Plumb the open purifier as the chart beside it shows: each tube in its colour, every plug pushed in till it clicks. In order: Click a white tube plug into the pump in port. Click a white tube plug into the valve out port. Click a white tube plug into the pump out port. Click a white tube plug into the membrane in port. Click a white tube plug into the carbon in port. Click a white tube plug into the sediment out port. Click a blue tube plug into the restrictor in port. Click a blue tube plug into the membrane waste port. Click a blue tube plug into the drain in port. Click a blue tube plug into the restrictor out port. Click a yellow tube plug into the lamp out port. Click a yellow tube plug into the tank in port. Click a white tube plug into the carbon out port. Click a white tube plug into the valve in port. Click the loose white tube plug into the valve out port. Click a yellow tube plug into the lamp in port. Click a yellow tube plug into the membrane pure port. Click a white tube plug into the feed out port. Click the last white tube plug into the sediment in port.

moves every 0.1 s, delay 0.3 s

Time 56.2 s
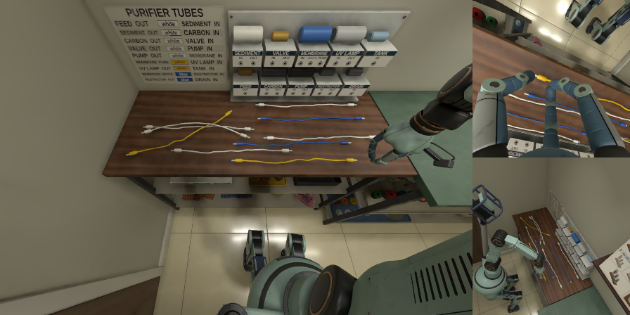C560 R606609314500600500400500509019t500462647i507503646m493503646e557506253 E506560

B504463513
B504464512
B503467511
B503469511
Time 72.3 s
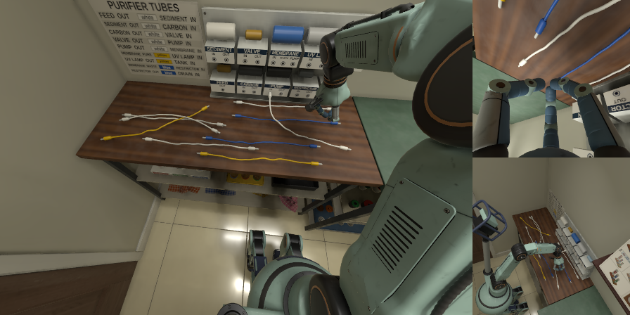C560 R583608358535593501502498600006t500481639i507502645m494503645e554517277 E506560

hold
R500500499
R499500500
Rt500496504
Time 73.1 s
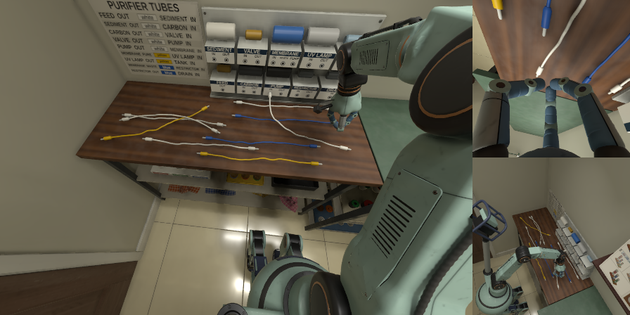C560 R593615352531594489535500594007t500480639i507502645m494503645e559521282 E506560

hold
Rt500499500
hold
hold
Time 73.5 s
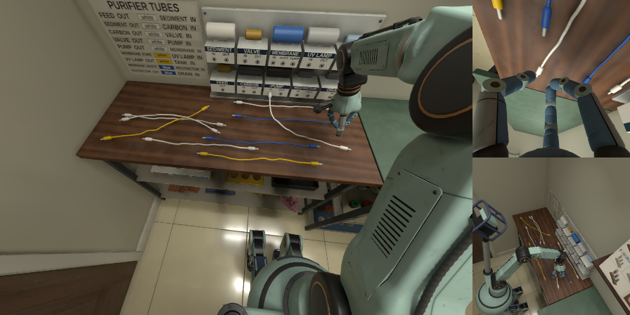C560 R593615352531594489535500594018t500463647i507502645m494503645e559521282 E506560

hold
R514511492500497501500
R527523484500495501500
R528529485500496501500
R518527492
R508518497500499500500
R502507498500499500500
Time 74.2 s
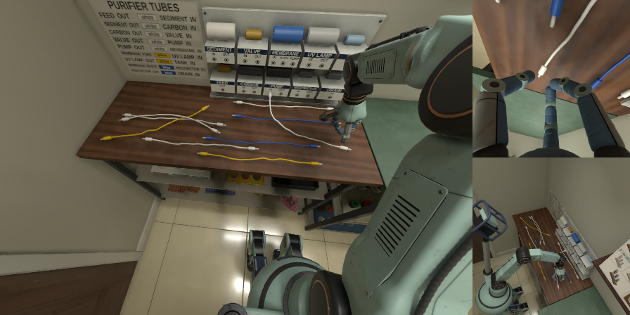C560 R600622348531595490531500595018t500462646i507502645m494503645e561521281 E506560

hold
R500499500
R501502501t500498495i496500490m503499490
R503512500i496500488m503499488
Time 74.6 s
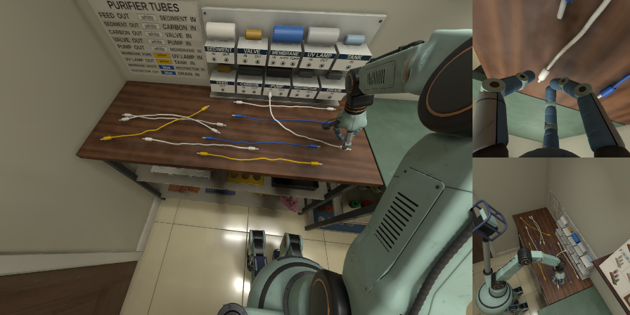C560 R604628347530595490529500596018t500462646i507502645m494503645e563522283 E506560

R505521498t500499495
R505521499501500500500t500503494i497500494
R503517499t500504494
R501514499t500504496
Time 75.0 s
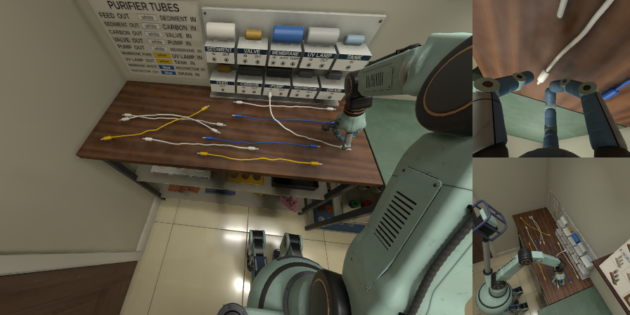C560 R605631347531595490529500596019t500461642i506502637m494502637e564523284 E506560

R500512500t500503496
R500509500t500505496m503500498
R500508500t500505498
hold
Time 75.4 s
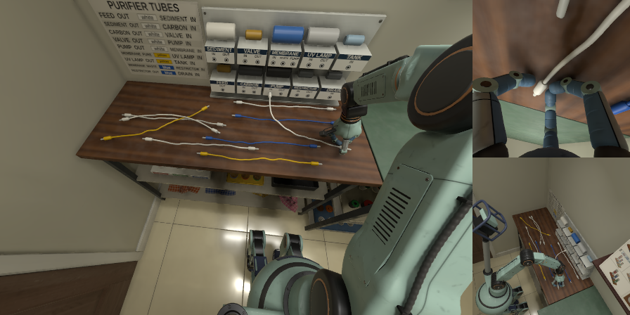C560 R606638346531595491529500596016t500466635i507502634m494502635e565526286 E506560

hold
hold
hold
Rt500499501
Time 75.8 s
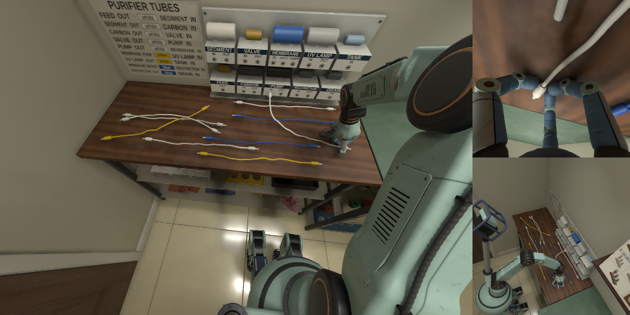C560 R605639347530595492529499596012t500471633i504501633m492502634e566526287 E506560

Rt500503499i491497493m512496491
Rt500510496i484492485m520491483
Rt500516492i478489477m525489475
Rt500513493
Rt500511494
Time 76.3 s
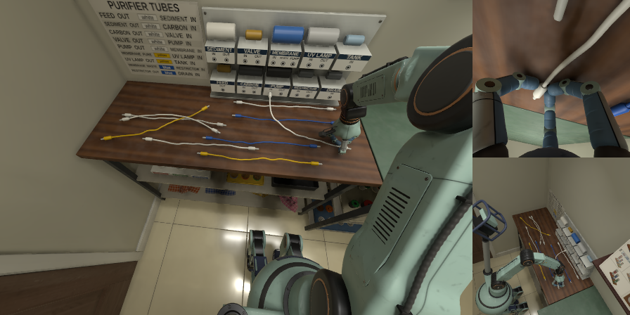C560 R605639347530595492529499596010t500472632i504500632m493500633e566526287 E506560

Rm524490477
hold
R501504498i478491477
R498492500498499499500
R493478502498497499500
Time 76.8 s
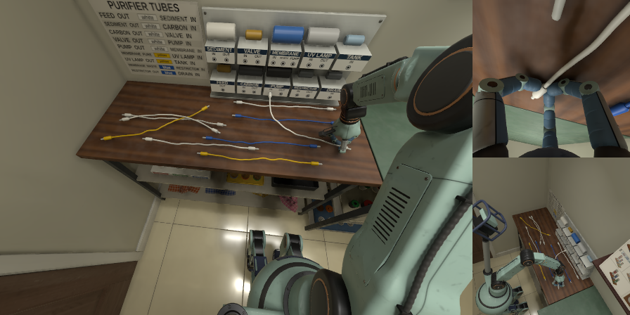C560 R605639347530595492529498596007t500475631i504499632m494500632e566526287 E506560

R484469507499494500500t500509495i480492480m522491479
R475469511500491500500t500505498i484494486m518493485
R470472513500489500500
R468473514499488500500
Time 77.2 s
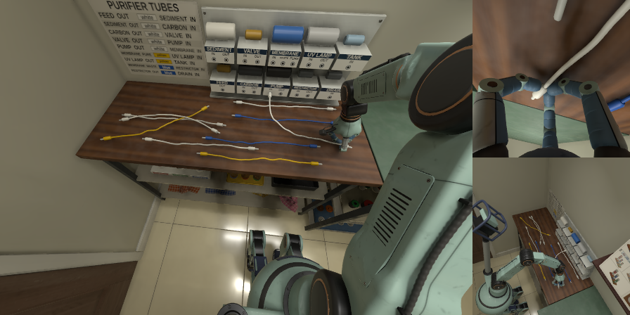C560 R604635347530595492527500596007t500475631i504499632m494500632e564525285 E506560

R465471516499486500500t500506497
R463471517500486501500t500507496i482494484m519493483
R460472517500485501500t500506497i483494485m518494485
R456473518500482501500t500507497i482493484m519493484
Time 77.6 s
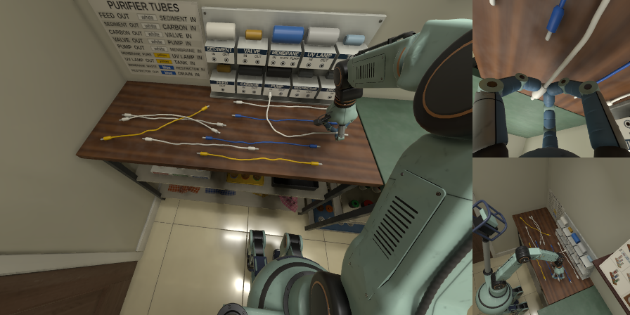C560 R592622353531595496512500599008t500475631i504499632m494499632e558520281 E506560

R452477520499479500500
R450482521499478500500t500509496i481492482m521492481
R448485522500477501500t500511495i479492479m522491479
R449487521500476501500t500511494i478491478m523491477
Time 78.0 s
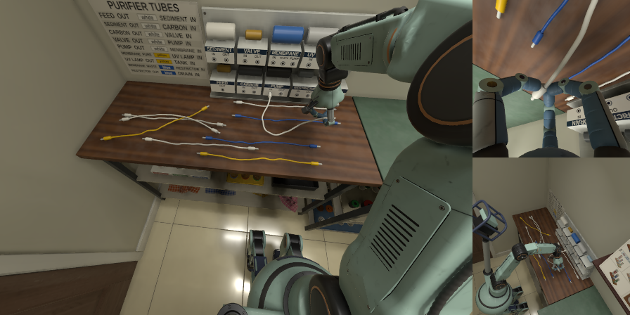C560 R574610360531595504488500599008t500475631i504499632m494499632e552517277 E506560

R448487521500475501500
R449487521500475501500
R450488520500476501500
R450488520500476501500
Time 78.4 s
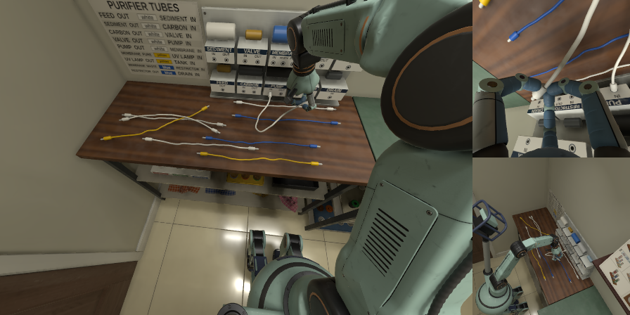C560 R552602369528595513455501589008t500475631i505499632m494499632e546518279 E506560

R453489520500474501500
R458490521500471501500t500509495i480492480m521491480
R468492520500469501500t500511494i478491477m523490477
R479496519500469501500
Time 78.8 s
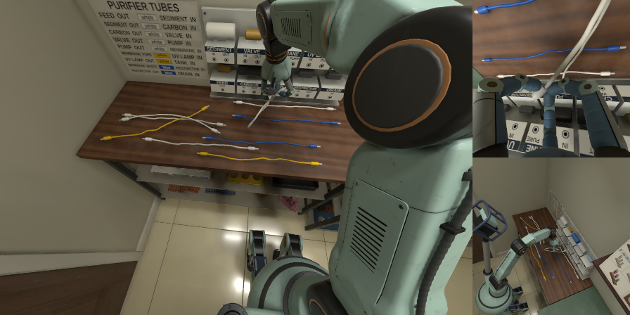C560 R529597378521595522426501567008t500475631i505499632m494499632e539521282 E506560

R487498519500469501500
R491500522500470501500
R496501525500479501500
R499502525500488501500
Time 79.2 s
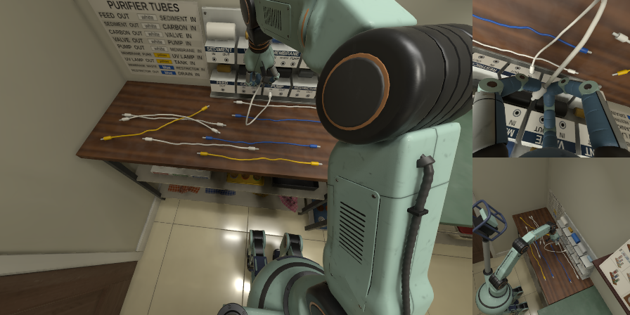C560 R515593386509596528404501528008t500475631i505499632m494499632e536526287 E506560

R500502516
R500501506500498500500t500509495i479492480m522491479
R500499500501499500500t500506498i483494486m518493485
hold
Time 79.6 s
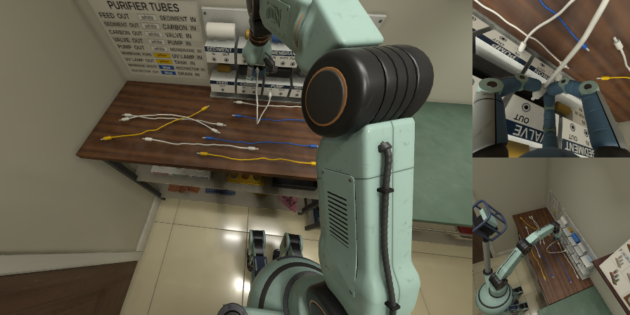C560 R512594397499596528400500496008t500475631i505499632m494499632e535534295 E506560

R500500500
Rt500506497i483494485
R500499501
R501497502
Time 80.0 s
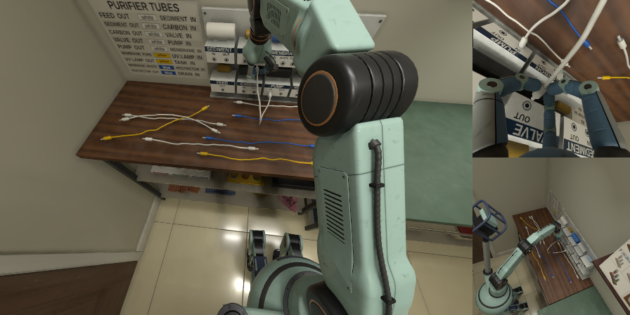C560 R512594398498596529400500494008t500475631i505499632m494499633e535535296 E506560

R502495502
R502495502501501501500
R501495502
R501496503
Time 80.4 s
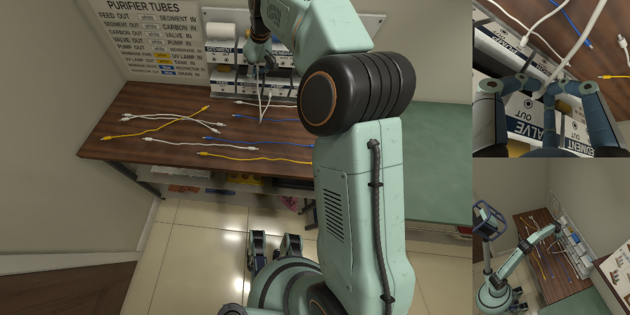C560 R512593399498596529400500494008t500475631i505499632m495499633e535536296 E506560

R500499504
R499502505
R499502506
R499502505
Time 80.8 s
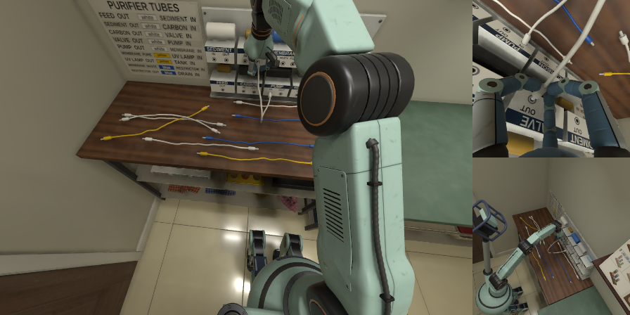C560 R513591400498595530400499495008t500475631i505499632m495499633e535536297 E506560

R500501505
R501500505
hold
Rt500508496i481493482m519493482
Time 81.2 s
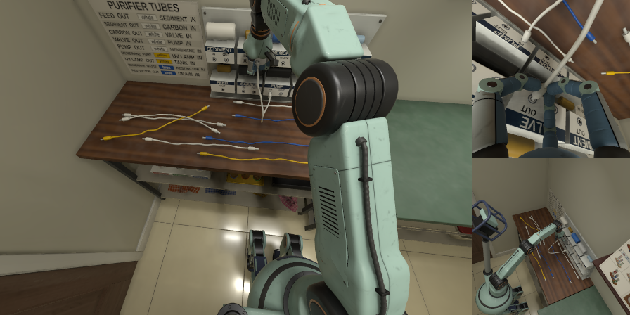C560 R512592402498595530400499495008t500475631i505499632m495499633e535540299 E506560

Rt500510495i479492480m521492479
Rt500512494i477491477m523491477
R500500502
R499499503502497500500
R499498503504495499500t500511494
R498498504504496499500
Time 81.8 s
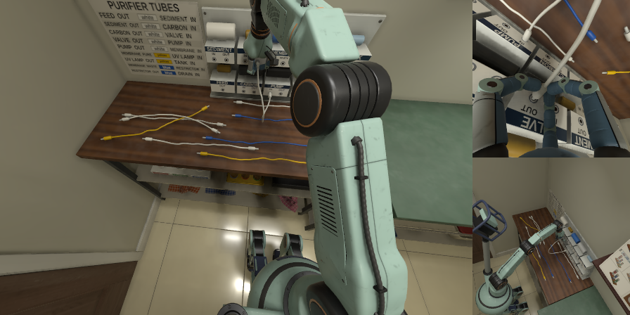C560 R512592403498595530400499495008t500475631i505499632m495499632e534541300 E506560

R497498504503496499500t500512493
R497498504504495499500
R498499505506494499500
R498500506507493499500m523491477
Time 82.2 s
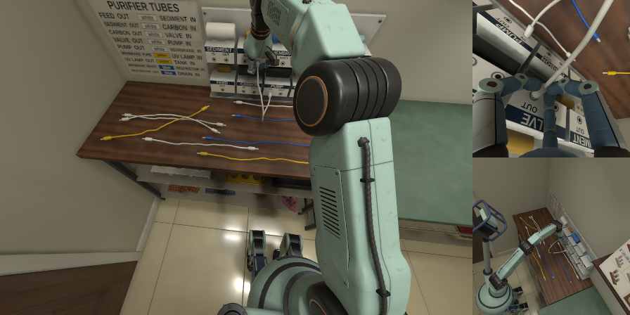C560 R512591403497594533400501491008t500475631i505498632m495499632e535539299 E506560

R498499507506493499500
R498499508
R498499510502498500500
R498499510
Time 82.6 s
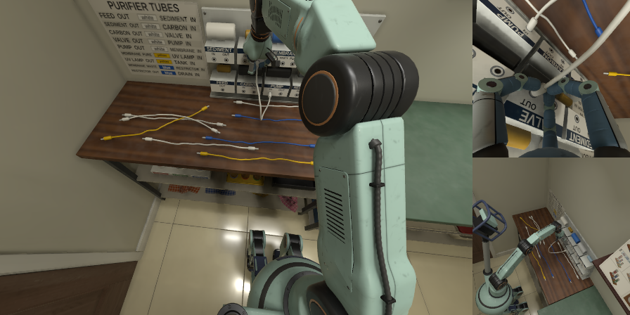C560 R512591405496592539401503484008t500474632i505498632m495499632e536535296 E506560

R498499511
R498499511
hold
R498499508
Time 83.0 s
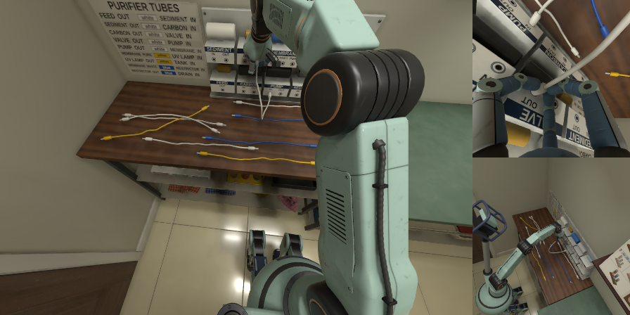C560 R512591406495591542402504481009t500474632i505498632m495499632e536535297 E506560

R498499505
R498499504
hold
hold
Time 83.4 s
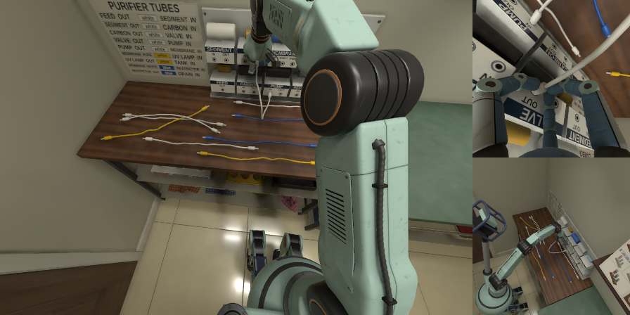C560 R512591407495590543402504481009t500473632i506498632m496498632e536535296 E506560

hold
Rt500501507i490500500m496503506
Rt500503509
Rt500506508i490500500m495504506
Rt500506505i494499501m496504505
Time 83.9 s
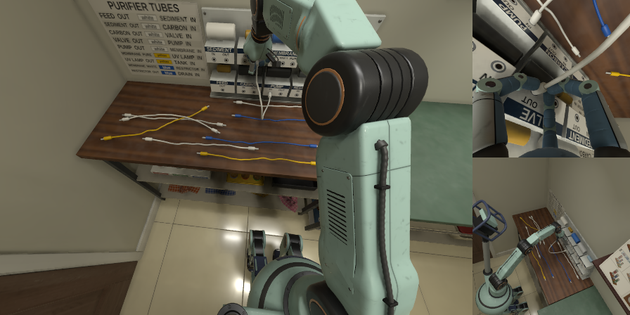C560 R512591406495590543402504481009t500473632i506498632m496498632e536534296 E506560

Rt500508500i495499502m496503505
Rt500508496i496499502
Ri498500502m495499503
Ri499501503m495496501
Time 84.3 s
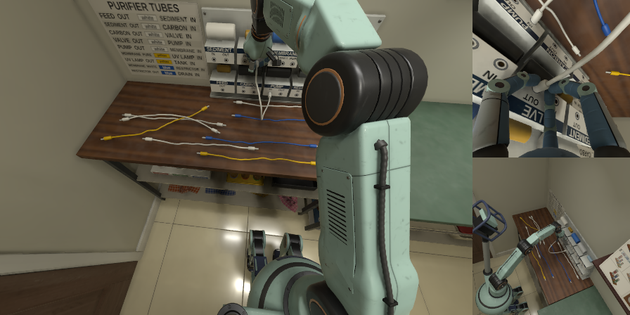C560 R511590406495590543402504480011t500472643i504501638m492502639e536534296 E506560

Rm495493498
Rm495490496
Rm493489495
Rm493490496
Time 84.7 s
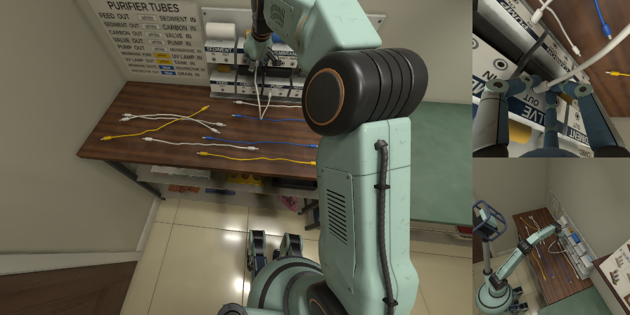C560 R512590406495590543402504480011t500474642i506502644m493504641e536534296 E506560

R498500502m491492498
R498491497m490495501
R497481490500500501500m489498505
R496474482m492501505
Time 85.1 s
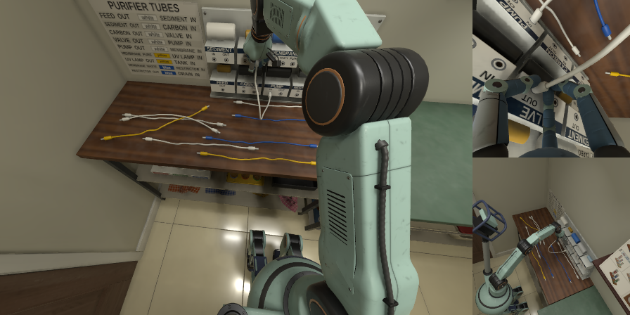C560 R511591406495590543402504479011t500473642i505503645m493498636e536534296 E506560

R496473474501500499500m500506505
R502476471504500497500m508506503
R510478471507502496500m511503501
R526489479513505494500m509501501
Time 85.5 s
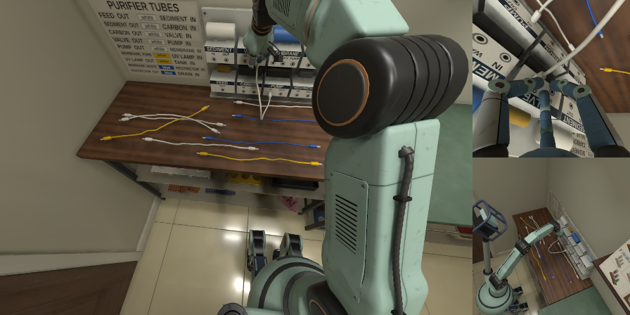C560 R510583400494590544402504479012t500479640i504503645m484497640e537529290 E506560

R541502490519507492500m506500501
R549509497521506493500
R551510500521503495500
R548510500518500499500
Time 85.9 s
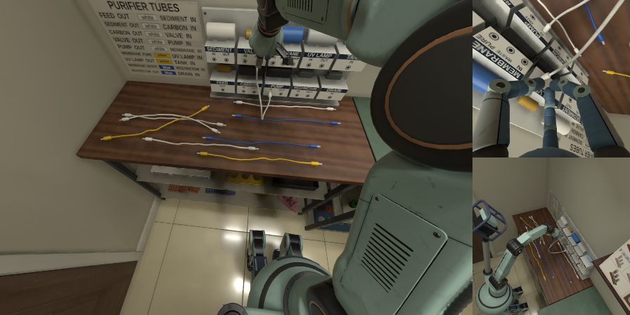C560 R519576391503582558402514485007t500480639i505503645m492502644e541515274 E506560

R543510499514498501500
R545511499511496503500
R552514497508493507500
R557514497506492510500
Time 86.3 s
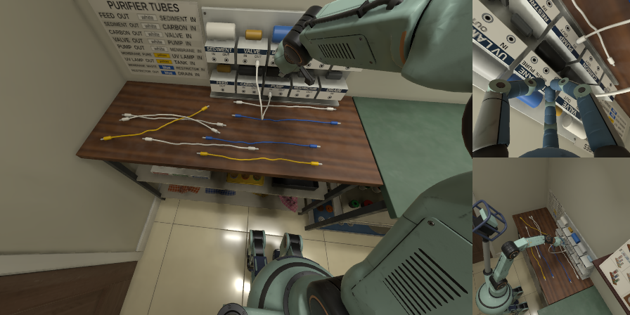C560 R539580391508562578402520493007t500480639i506503646m493502645e547509263 E506560

R552511498503492511500
R545511498499492510500
R546513497494491510500
R553517497489489512500
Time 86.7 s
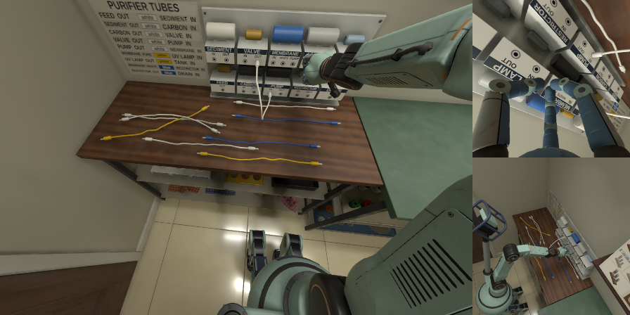C560 R561585391493553584402510485007t500480639i506503646m493502645e553509262 E506560

R548528497485488511500
R534541498483490509500
R518546501486493507500
R506547503489495506500
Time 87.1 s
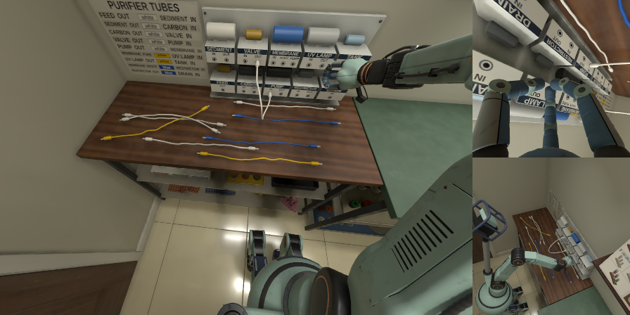C560 R581592389472560575405491471007t500480639i506503646m493502645e564514271 E506560

R500543503491496505500
R499539503493497504500
R499526502496498502500
R500510501
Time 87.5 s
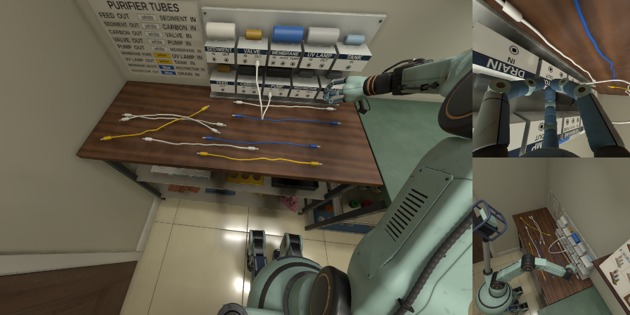C560 R588612389458570558410475465007t500480639i506503646m493502645e576527284 E506560

R500501500
hold
Rt500499501
Rt500485507
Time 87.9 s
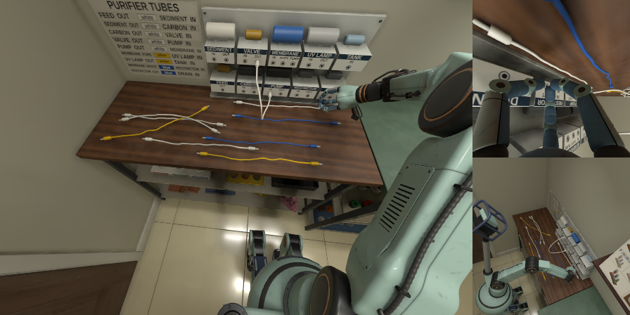C560 R588621390454571553412471464007t500480639i506503646m493502645e579534290 E506560

Rt500483507
Rt500486505
hold
hold
hold
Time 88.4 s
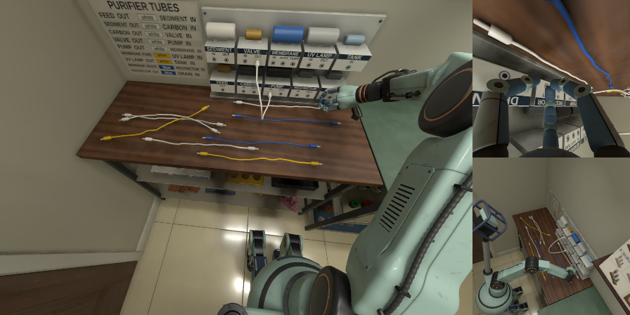C560 R588621390455571553411471464014t500468645i506503646m493502645e579534290 E506560

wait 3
R500510507
R501520514
R502524516
R502521513
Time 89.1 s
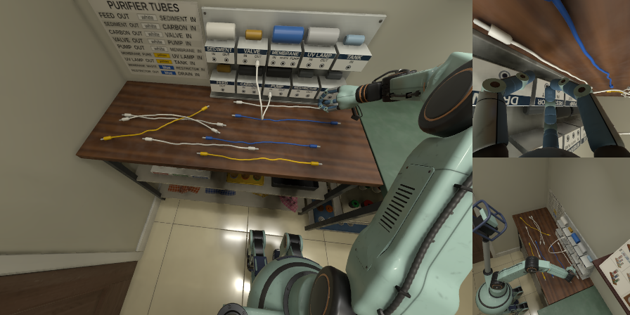C560 R588621390455571554411471464018t500463647i506503646m493502645e579534290 E506560

R501516509
R500512506
R500509503
R500506500
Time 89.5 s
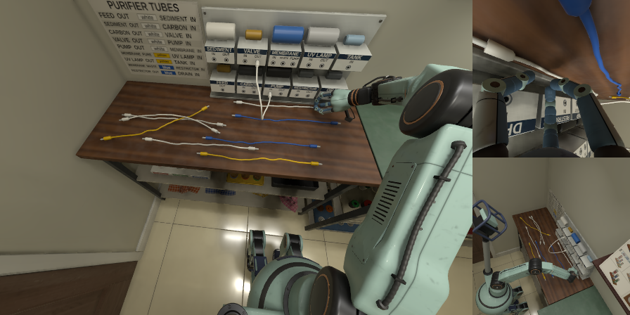C560 R588631396454571553412471464018t500463647i506503646m493502645e581542296 E506560

R499503494
R498502488
R498502483t500499500
R498502479
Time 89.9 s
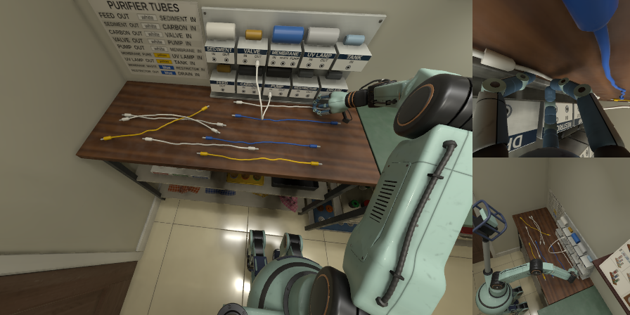C560 R588633397455571554411471464018t500463646i506503646m493502645e582545297 E506560

R498501478
R498500481t500498500
R499498490
R500495501
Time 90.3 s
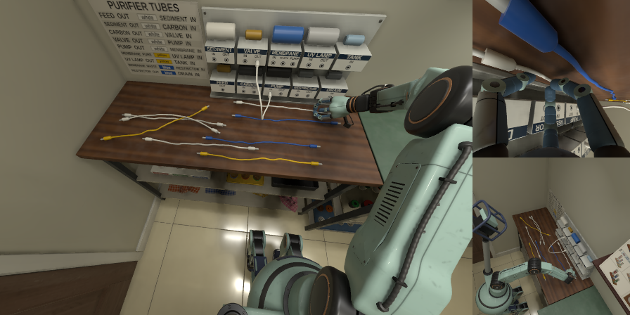C560 R588634390455571554411471464018t500463646i506503646m493502645e581540294 E506560

R501488506
R501480507
R501474505t500500501
R500474503
